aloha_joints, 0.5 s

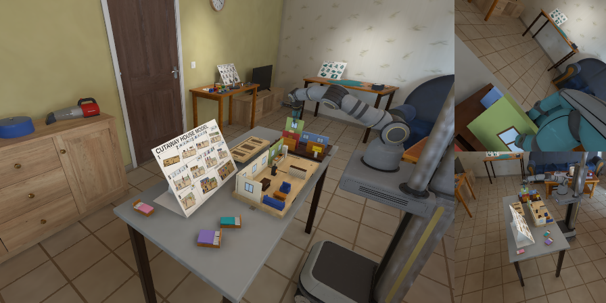R joints -18 63 -63 74 22 52 61, 545 -257 157, 0 0 -100, 0 -100 0, 3, tips 13 31 104, 20 48 105, 5 47 105. Torso joints 576. Base. Camera 112 1105 637, 51 -73 -46, -81 -58 2
[-0.306, 1.091, -1.092, 1.294, 0.382, 0.903, 1.064, 0.04, 0.013, 0.031, 0.104, 0.020, 0.048, 0.105, 0.005, 0.047, 0.105, 0.576, 0.000, 0.000, 0.000]

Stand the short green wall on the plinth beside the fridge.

[-0.498, 0.928, -1.224, 1.385, 0.316, 1.016, 1.061, 0.00, 0.014, 0.042, 0.100, 0.019, 0.043, 0.103, 0.005, 0.041, 0.103, 0.576, 0.000, 0.000, 0.000]
